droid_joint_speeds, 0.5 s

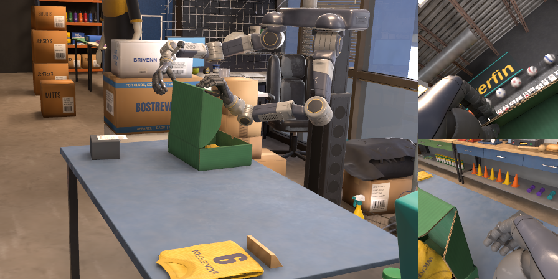R joints 41 75 -79 63 110 -55 -1, 622 -125 1054, -20 58 -79, 93 37 3, 50, tips 15 14 125, 21 80 125, 4 79 125, -13 80 122, -28 81 109. L joints 42 36 -99 81 -105 -69 127, 582 89 1094, 100 -1 3, 3 0 -100, 0, tips 16 -37 124, 22 -50 125, 4 -51 124, -13 -50 122, -27 -52 109. Torso joints 647. Base. Camera 1442 1994 1385, -42 -88 -23, -91 42 3

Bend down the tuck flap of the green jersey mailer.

[0.00, 0.00, 0.00, 0.00, 0.00, 0.00, 0.00, 0.48, 0.000, 0.000, 0.000, 0.000, 0.000, 0.000, 0.000, 0.000, 0.000, 0.000, 0.000, 0.000, 0.000, 0.000, 0.000, -0.09, 0.01, 0.03, -0.13, -0.07, -0.12, 0.10, 1.00, 0.000, 0.000, 0.000, 0.000, 0.000, 0.000, 0.000, 0.000, 0.000, 0.000, 0.000, 0.000, 0.000, 0.000, 0.000, 0.000, 0.000, 0.000, 0.000]
